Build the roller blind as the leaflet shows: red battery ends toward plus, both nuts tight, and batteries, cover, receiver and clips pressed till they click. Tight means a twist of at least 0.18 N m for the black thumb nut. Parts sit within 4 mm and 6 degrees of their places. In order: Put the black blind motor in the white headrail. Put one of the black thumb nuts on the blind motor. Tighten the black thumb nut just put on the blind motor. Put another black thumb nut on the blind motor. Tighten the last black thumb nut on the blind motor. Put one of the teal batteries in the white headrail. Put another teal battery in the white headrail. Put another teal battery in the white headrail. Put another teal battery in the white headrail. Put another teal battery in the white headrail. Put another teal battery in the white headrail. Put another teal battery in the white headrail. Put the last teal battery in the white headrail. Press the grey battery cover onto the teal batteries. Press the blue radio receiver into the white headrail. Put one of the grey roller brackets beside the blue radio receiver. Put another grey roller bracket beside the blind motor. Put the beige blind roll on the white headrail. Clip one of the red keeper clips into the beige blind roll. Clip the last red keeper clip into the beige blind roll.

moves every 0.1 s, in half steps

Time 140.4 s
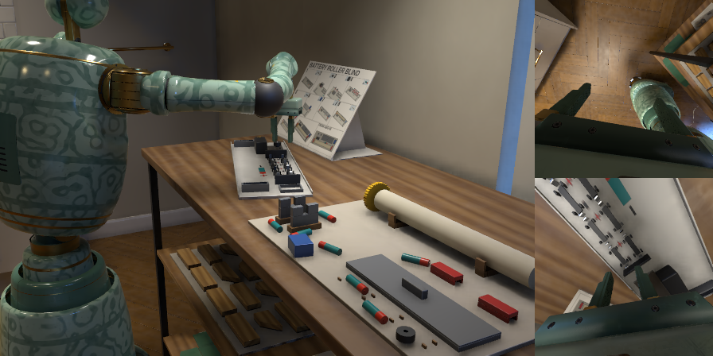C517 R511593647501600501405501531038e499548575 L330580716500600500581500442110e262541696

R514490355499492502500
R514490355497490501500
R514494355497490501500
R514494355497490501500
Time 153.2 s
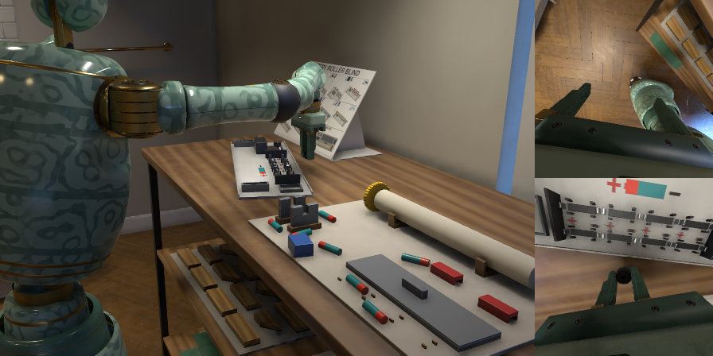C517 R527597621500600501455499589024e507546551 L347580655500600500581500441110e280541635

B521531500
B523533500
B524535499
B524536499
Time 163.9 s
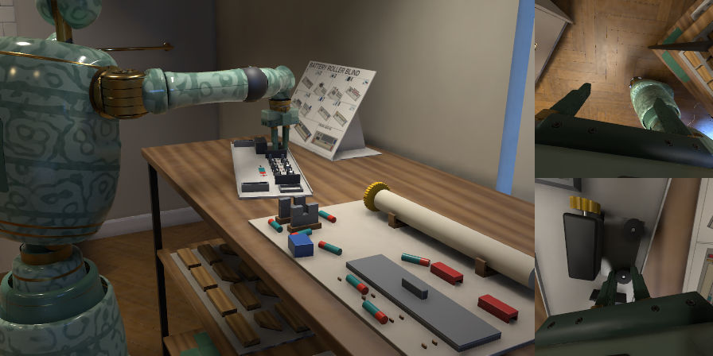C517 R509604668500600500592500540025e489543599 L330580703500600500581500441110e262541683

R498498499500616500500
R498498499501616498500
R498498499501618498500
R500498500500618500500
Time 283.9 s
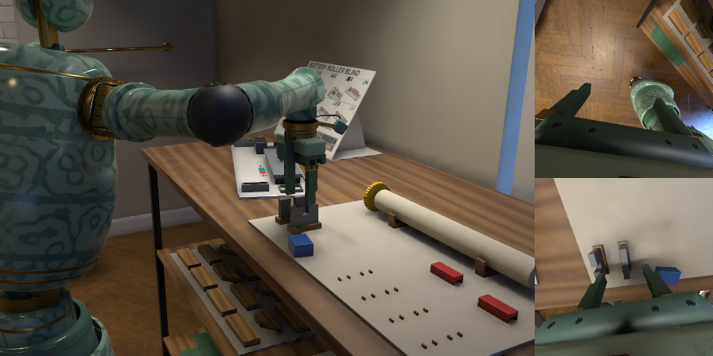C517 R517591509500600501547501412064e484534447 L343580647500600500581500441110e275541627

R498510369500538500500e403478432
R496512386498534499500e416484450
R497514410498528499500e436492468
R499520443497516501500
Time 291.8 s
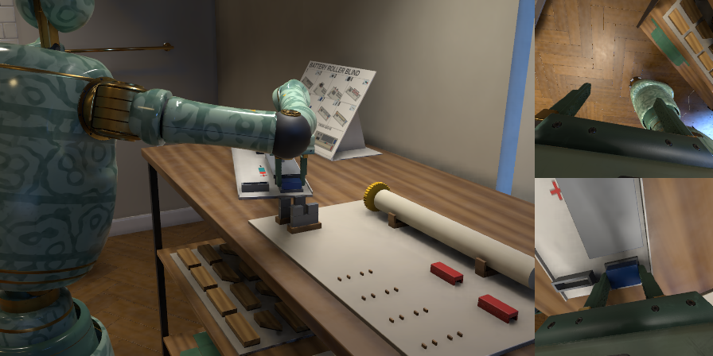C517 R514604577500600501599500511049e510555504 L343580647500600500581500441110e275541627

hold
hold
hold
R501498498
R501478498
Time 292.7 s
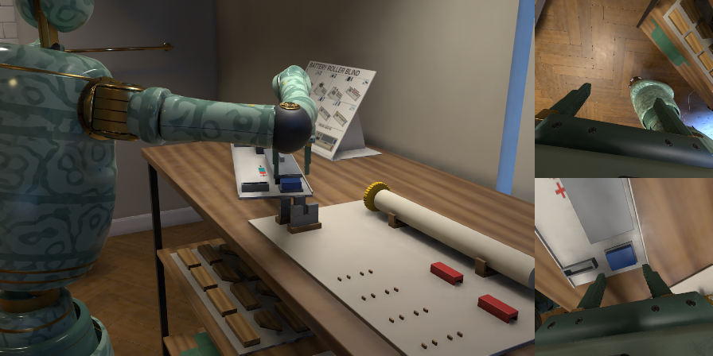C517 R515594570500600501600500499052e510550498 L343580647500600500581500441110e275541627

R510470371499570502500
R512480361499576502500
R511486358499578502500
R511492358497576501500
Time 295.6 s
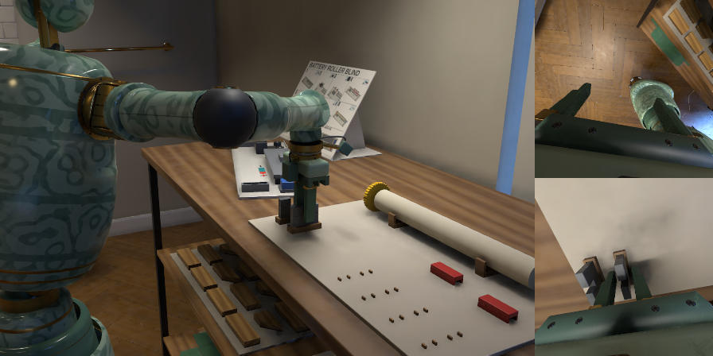C517 R520601513500600501544501410028e486536448 L343580647500600500581500441110e275541627

hold
hold
hold
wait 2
R500478500
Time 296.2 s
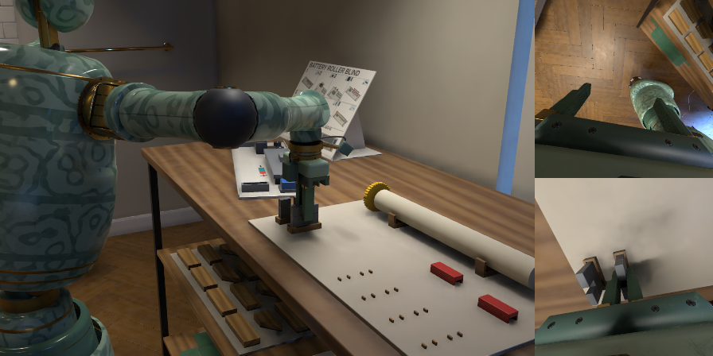C517 R520601513500600501544501410011e486536448 L343580647500600500581500441110e275541627

R499456502
R493436512500502500500
R487428532502504501500
R475438568503510504500
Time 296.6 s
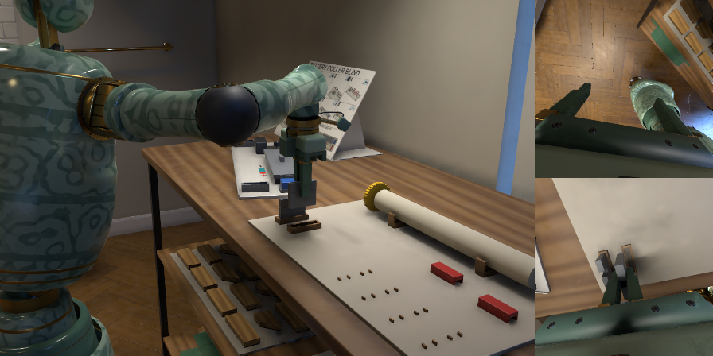C517 R518587517500600502542501409011e487535449 L343580646500600500581500441110e275541627

R460458599504516505500
R451480619506518506500
R449496625507518504500
R445508623507518504500
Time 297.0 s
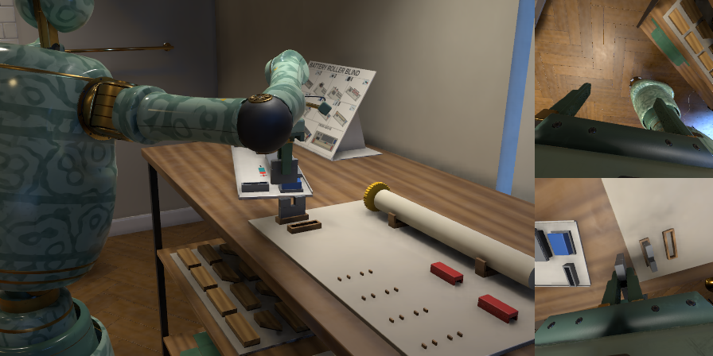C517 R510584539498600505531505405011e500542465 L343580647500600500581500441110e275541627

R444514620506518506500e549536606
R445520618508518507500
R446524612507518504500
R450528596507516504500
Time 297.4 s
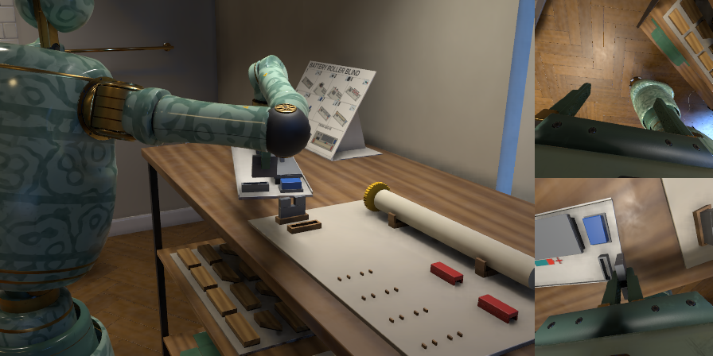C517 R497588566495599509517510402011e509549487 L343580647500600500581500441110e275541627

R459528576504512505500
R473526549503508504500
R486522526504504502500
R494514511
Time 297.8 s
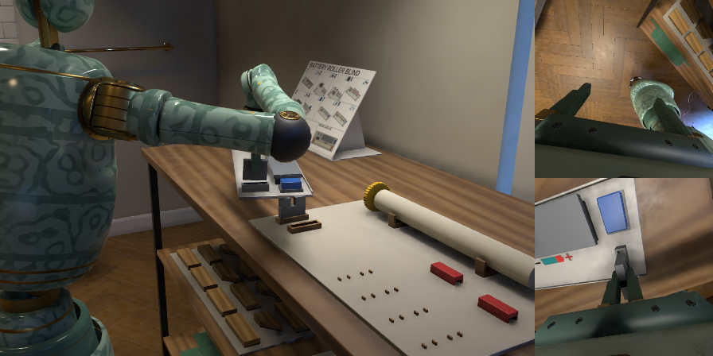C517 R492594575493599512511513401011e510555499 L343580647500600500581500441110e275541627

hold
hold
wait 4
R500504500
R500510500
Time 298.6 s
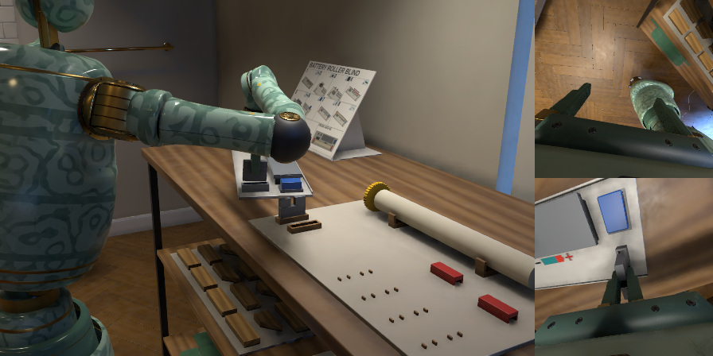C517 R492594575493599512512513402011e510555499 L343580647500600500581500441110e275541627

R500510500
R501506498
R502502496
R503502495
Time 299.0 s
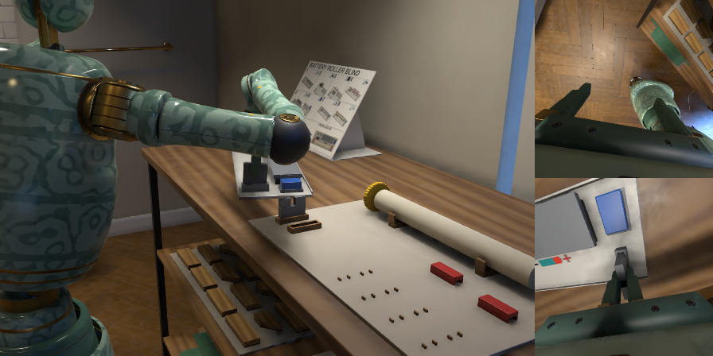C517 R492596575493599512511513402011e510556498 L343580647500600500581500441110e275541627

R505500496498500499500
R504500497496502498500
R501502498493502496500
R501502498490500493500
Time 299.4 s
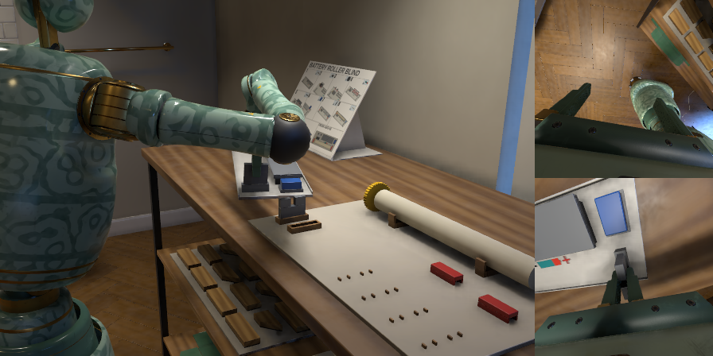C517 R492596575494599510511511401011e510555499 L343580647500600500581500441110e275541627

R500504500488500493500
R500506500486502492500
R499506502489502494500
R497506501493500496500
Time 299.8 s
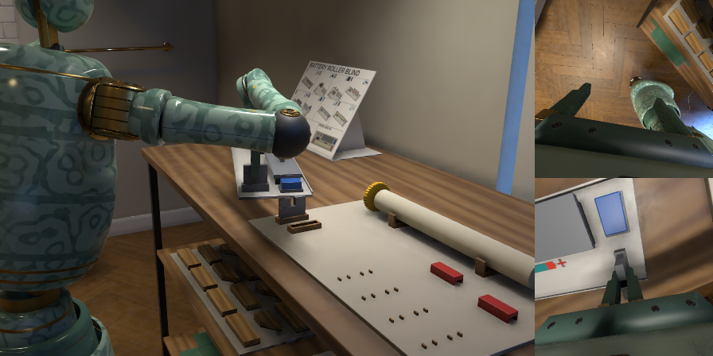C517 R492597576499600502511502401011e510555505 L343580647500600500581500441110e275541627

R498510499
R498514499
R498514499
R500512500
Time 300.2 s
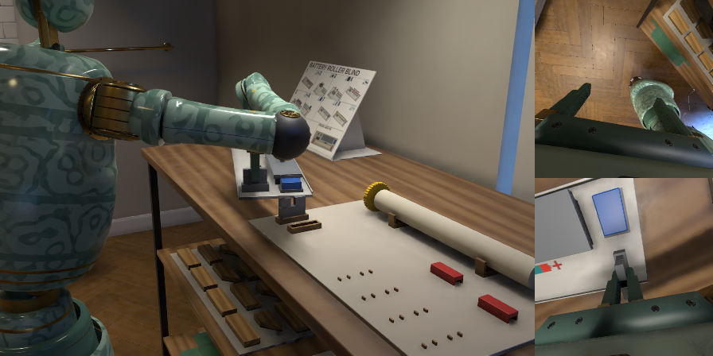C517 R492600576500600501511501401011e510556505 L343580647500600500581500441110e275541627

R500508500
hold
hold
R498502499500500500516
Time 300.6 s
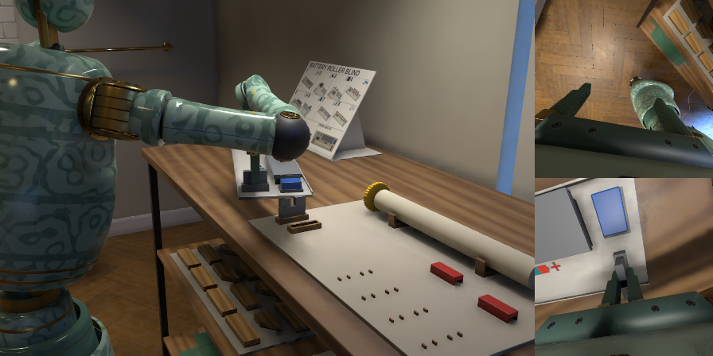C517 R492601576500600501511501401011e510556506 L343580647500600500581500441110e275541627

hold
hold
hold
R500488500
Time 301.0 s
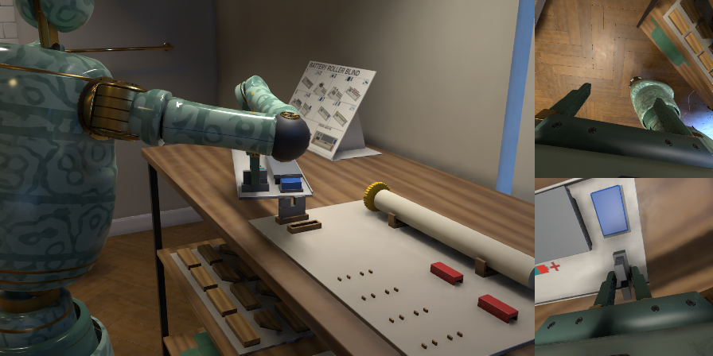C517 R492601576500600500511500401027e510556506 L343580647500600500581500441110e275541627

R500468500
R504448493
R510432481500496500500
R526436455500490500500
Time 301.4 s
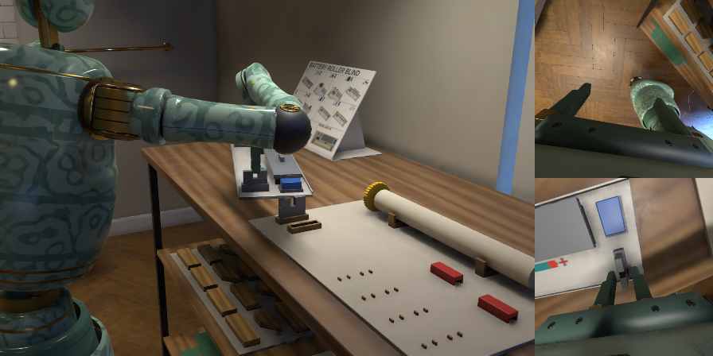C517 R493592574500600501512501401027e511551505 L343580647500600500581500441110e275541627

R546456420500484500500
R557480394500480500500
R559494382500476500500
R551502380497476501500
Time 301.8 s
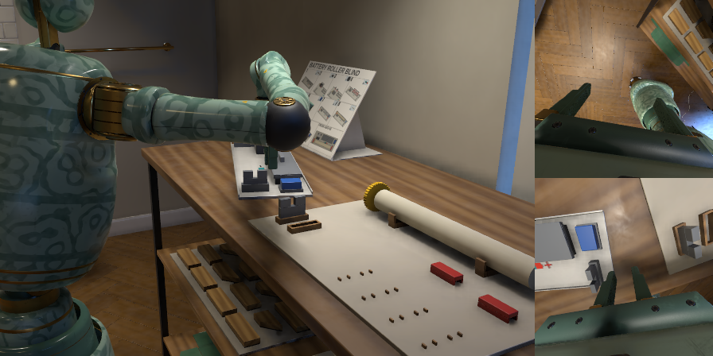C517 R502586558500600501524501403027e508546483 L343580647500600500581500441110e275541627

R545508379497478501500
R539514387498480499500
R530516403500482500500
R521516427500486500500
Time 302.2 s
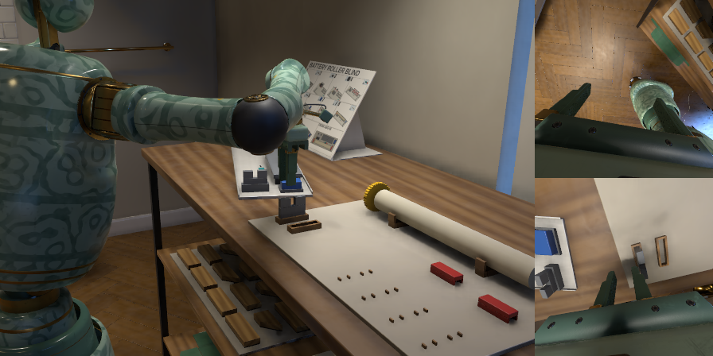C517 R512589532500600501540501409027e497541460 L343580646500600500581500441110e275541627

R513518455
R506514476498496499500
R501506489
hold
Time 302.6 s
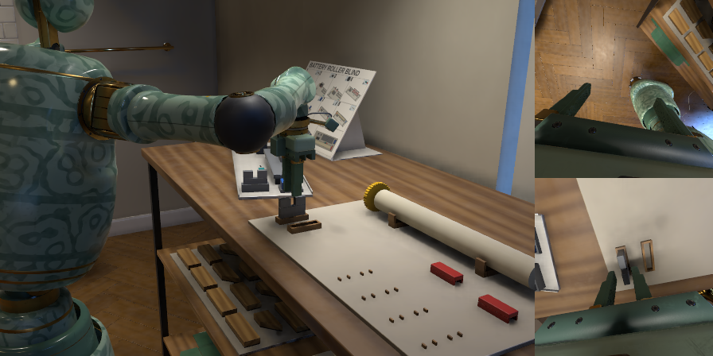C517 R514591525500600501544500410027e493539455 L343580647500600500581500441110e275541627

hold
hold
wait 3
R500522500
R500544500
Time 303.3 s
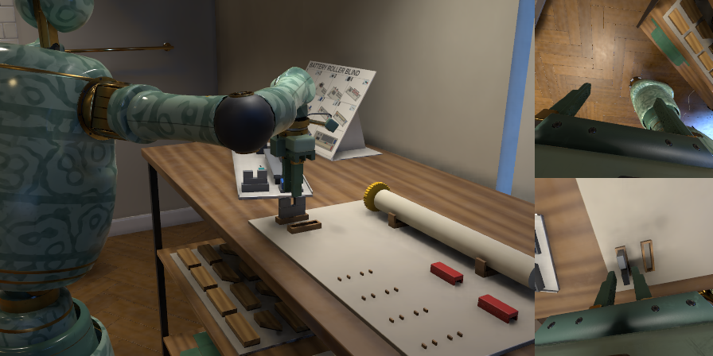C517 R514592525500600500544500410027e493539455 L343580647500600500581500441110e275541627

R498548499
R498536499
R500520500
R500506500
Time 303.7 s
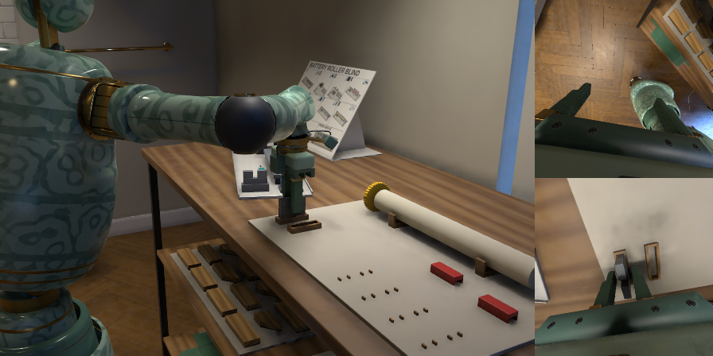C517 R514601525500600500544500410027e493539455 L343580647500600500581500441110e275541627

hold
R498498499500500500472
hold
hold
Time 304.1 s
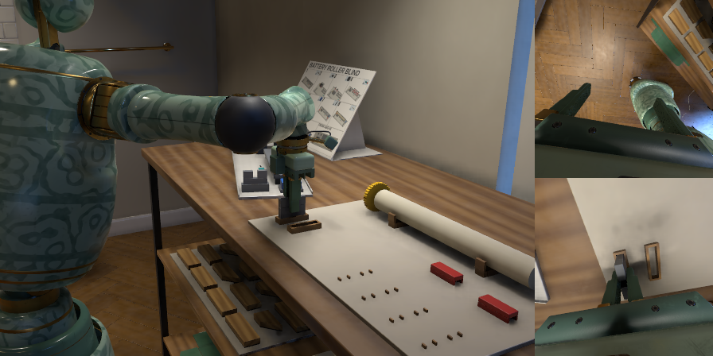C517 R513601525500600500544500410011e493539455 L343580647500600500581500441110e275541627

hold
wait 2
R500476500
R500454504500502500500
R493440530502504501500
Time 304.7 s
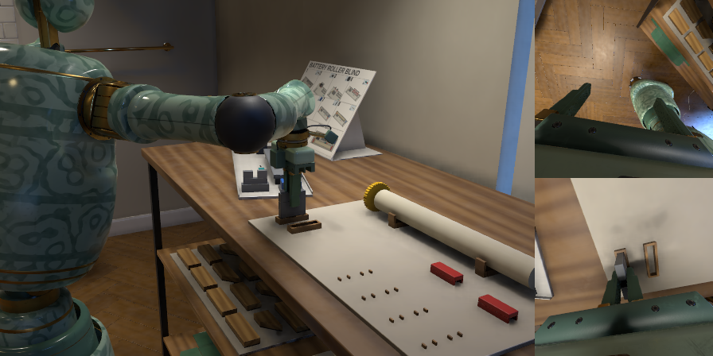C517 R514596525500600500544500410011e493539455 L343580647500600500581500441110e275541627

R484440564502506501500
R474452599504508502500
R468468622503510504500
R466480634504512505500e558524629
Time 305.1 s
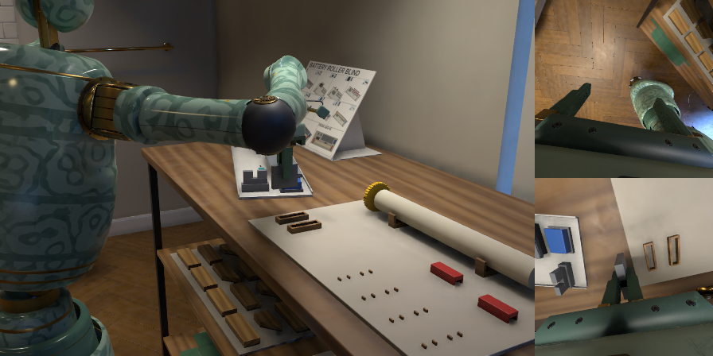C517 R509586544499600502538502408011e503544471 L343580647500600500581500441110e275541627

R466486639505512503500
R464490638506512501500
R463498639505512503500
R463502639505512503500
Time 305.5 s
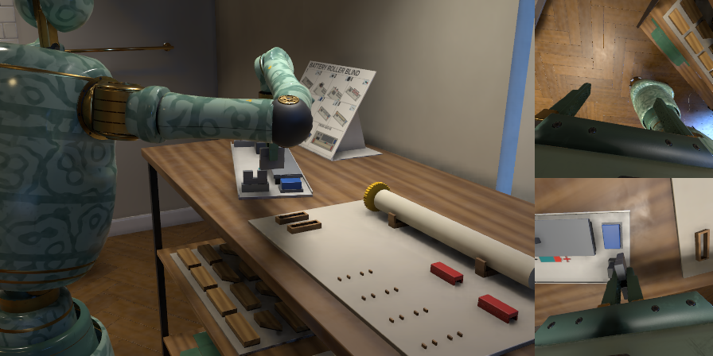C517 R502584573497600505530506405011e511547500 L343580647500600500581500441110e275541627

R465502640506512501500
R464504638506512501500
R464506638505512503500
R466508639505512503500
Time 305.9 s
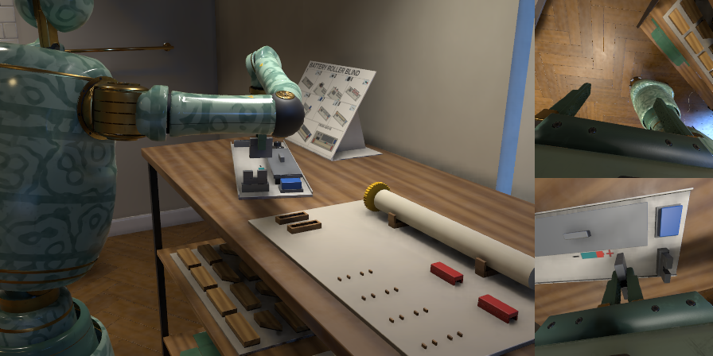C517 R494585602495600507522508403011e507549528 L343580647500600500581500441110e275541627

R467510637506512501500
R469510624506510501500
R474510607506510501500
R484508576506508501500
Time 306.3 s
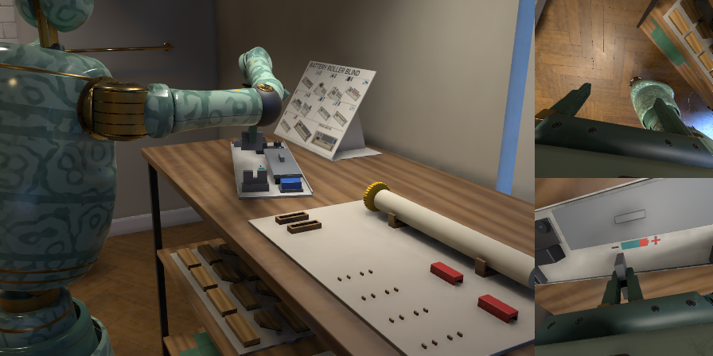C517 R487587628493599510514511402011e496548551 L343580647500600500581500441110e275541627

R490504547
R498502521
hold
hold
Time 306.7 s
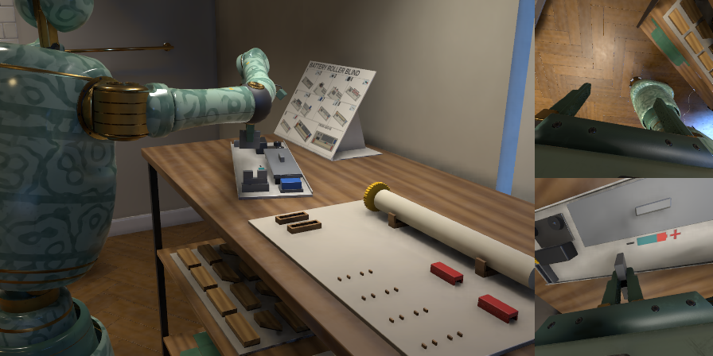C517 R486588634493599512512513402011e492548556 L343580647500600500581500441110e275541627

hold
hold
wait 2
B502502500
B505505500
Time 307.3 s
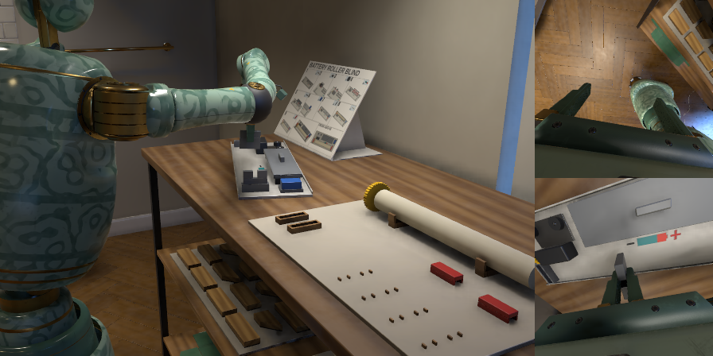C517 R486588635493599512512513402011e492548557 L343580647500600500581500441110e275541627

B509508500
B511511500
B514513500
B516515500
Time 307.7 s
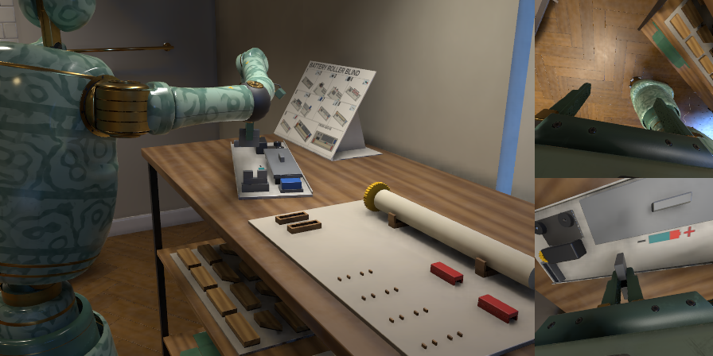C517 R485588642494599512512513402011e491548563 L342580654500600500581500441110e274541633

B518517500
B520519500
B522520500
B524522500
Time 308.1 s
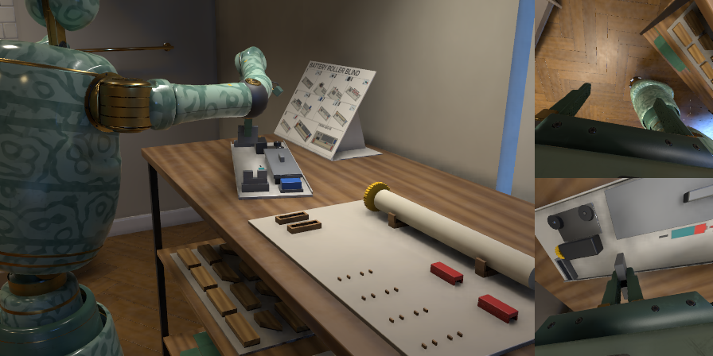C517 R484588653494599512512513402011e490548574 L340580666500600500581500441110e273541644

B524523500
B525523500
B525523500
B525523500
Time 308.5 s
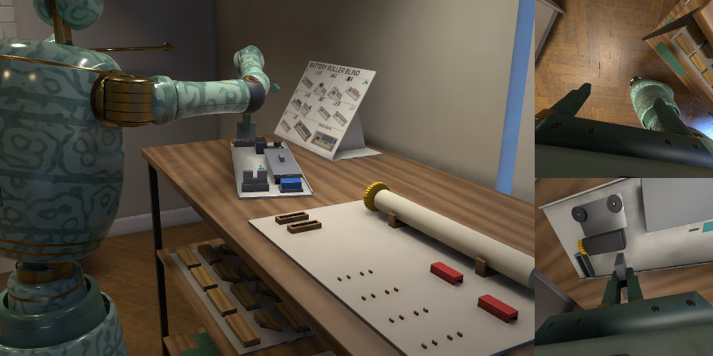C517 R482588667493599512512513402011e488548588 L339580680500600500581500441110e271541658

B524523500
B524523500
B523521500
B521520500
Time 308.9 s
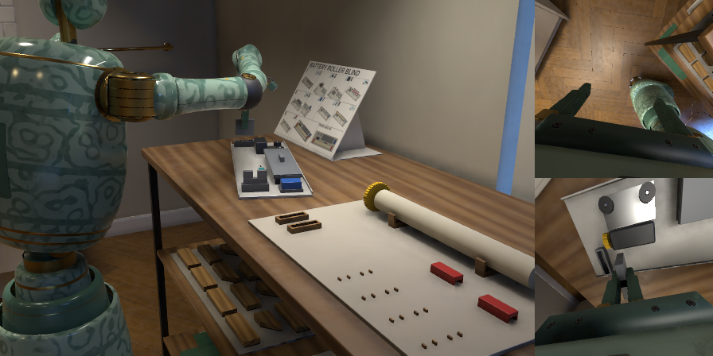C517 R480588681494599512512513402011e486548601 L337580693500600500581500441110e269541672

B519518500
B517516500
B514514500
B512511500
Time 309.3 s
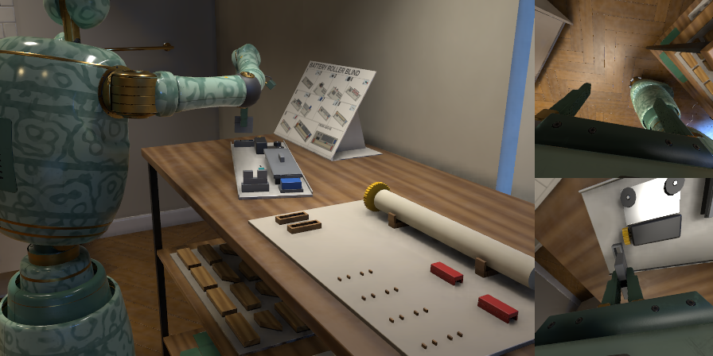C517 R479588690493599512512513402011e485548611 L335580703500600500581500441110e268541682

B510509500
B507506500
hold
hold
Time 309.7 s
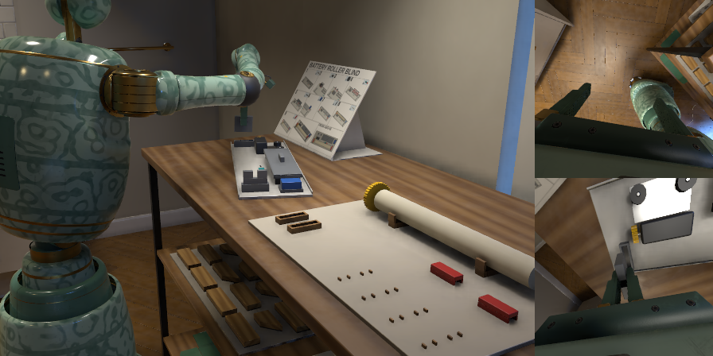C517 R478588693494599512512513402011e484548615 L335580706500600500581500441110e267541686

hold
hold
hold
hold
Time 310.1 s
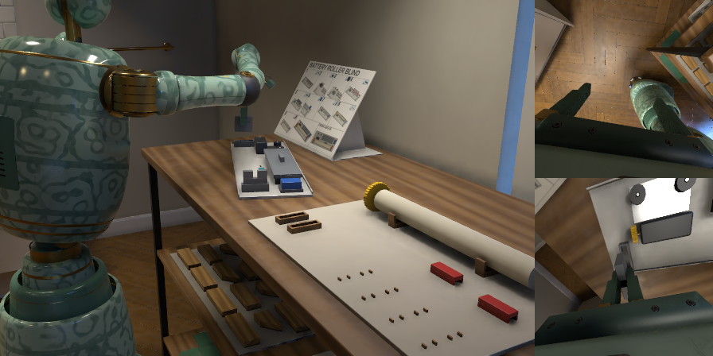C517 R478588693493599512512513402011e484548615 L335580706500600500581500441110e267541686

hold
hold
R502512496
R503526495
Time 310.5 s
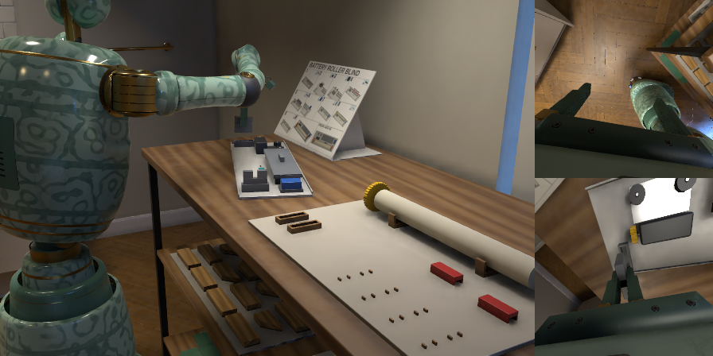C517 R478589693494599512512513402011e484549615 L335580705500600500581500441110e267541686

R502530496
R501522498
R498516499
R498512499
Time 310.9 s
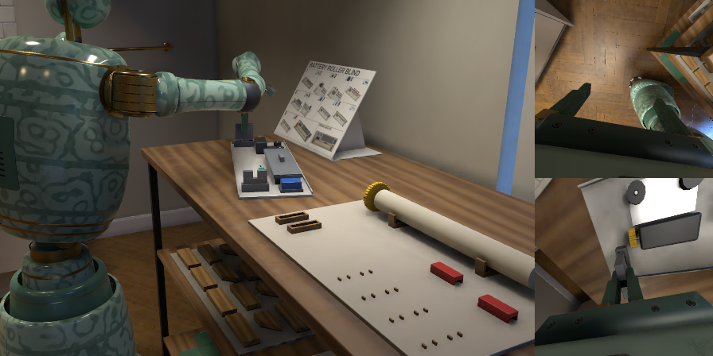C517 R479595692493599512512513402011e485552614 L335580705500600500581500441110e267541685

R498510499
R501506498
R502502496
R505498496
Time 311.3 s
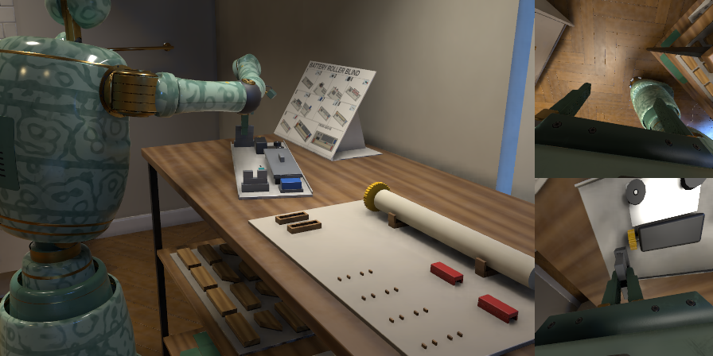C517 R479596692493599512512513402011e485553614 L335580705500600500581500441110e267541685

R505498496
R503500495496500498500
R502502496493502496500
R501504498489502494500
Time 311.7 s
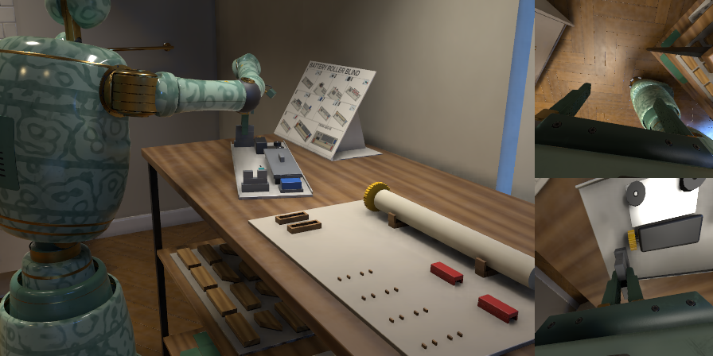C517 R479596692495599510512510401011e484552614 L335580706500600500581500441110e267541685

R500506500486502492500
R500506500486502492500
R498506499489500494500
R498506499493500496500
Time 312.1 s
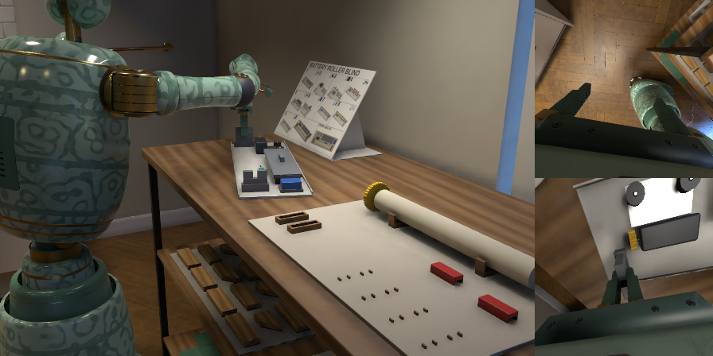C517 R479597693499600502512502401011e481550619 L335580706500600500581500441110e267541686

R498510499
R499514497
R499514497
R501512498
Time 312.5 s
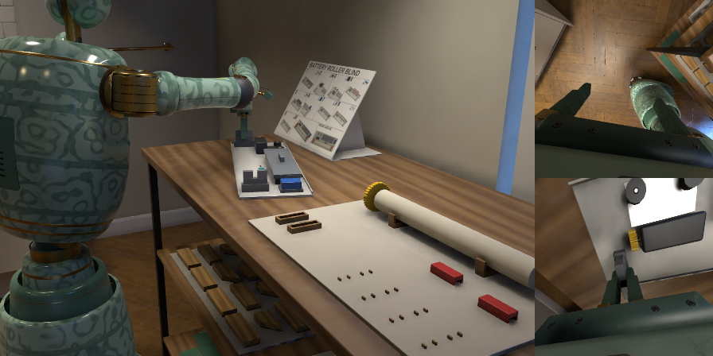C517 R479600693499600501512501401011e480551620 L335580705500600500581500441110e267541686

R499508497
R498504499
hold
hold
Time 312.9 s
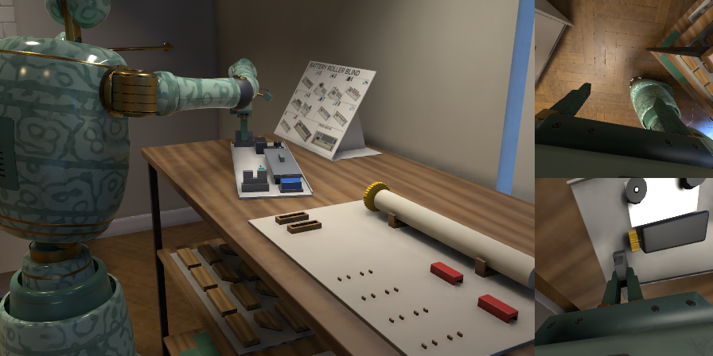C517 R479601693500600501512501401011e479551620 L335580705500600500581500441110e267541686

R499502497500500500516
hold
hold
R500496500
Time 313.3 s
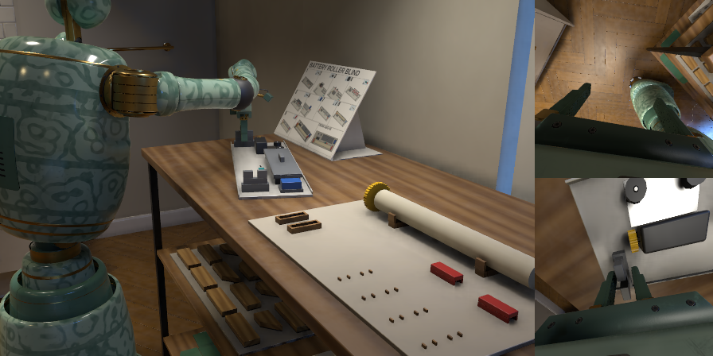C517 R479601693500600501512501401027e480552620 L335580705500600500581500441110e267541686

R500494500
R500476500
R500456496
R509440480500504500500
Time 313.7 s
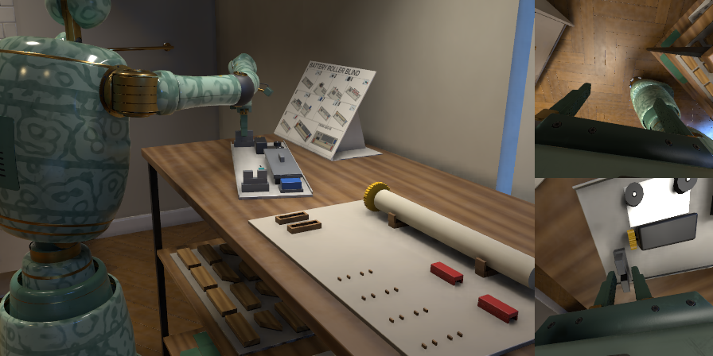C517 R479595692500600501511501401027e480549620 L335580706500600500581500441110e267541685

R523438458500510500500
R544454424500520500500
R557472394499528502534
R566486379499532502500
